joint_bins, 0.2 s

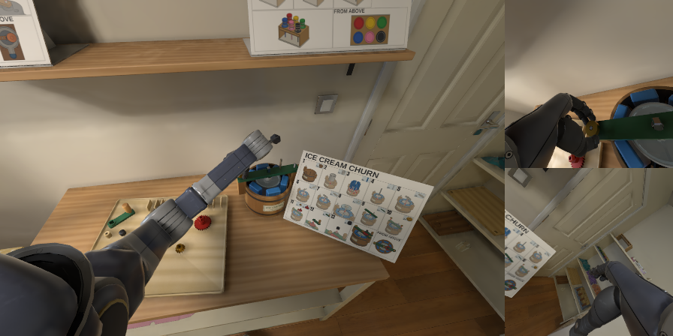R joints 105 84 -58 139 58 -85 43, 358 -403 1279, 26 -33 -91, 89 -29 36, 96, tips 15 -12 123, 21 106 124, 4 106 125, -13 107 122, -28 104 102. L joints 16 54 -50 68 2 -99 77, 622 214 1050, 0 0 -100, -59 -81 0, 24, tips 15 -25 125, 24 -63 126, 6 -64 126, -10 -40 66, -21 -39 59. Torso joints 732. Base. Camera 114 20 1597, 69 20 -69, 28 -96 0

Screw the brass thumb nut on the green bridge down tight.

128 127 126 128 126 129 127 255 128 128 128 128 128 128 128 128 128 128 128 128 128 128 128 161 117 117 157 156 172 48 19 129 120 126 127 131 127 128 132 127 128 128 126 128 128 125 129 128 128 128
